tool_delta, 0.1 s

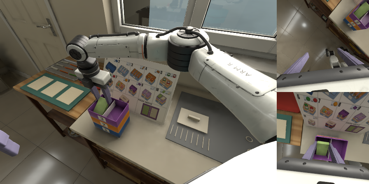R -162 422 390, 5 99 11, 91 0 -42, 53. L -348 288 83, 0 100 0, 91 0 41, 128. Base. Head -24 44. Camera 583, 0 70 72, 100 0 0

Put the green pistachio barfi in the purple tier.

R500500501500500500510 L500500500 B500500500 E501500
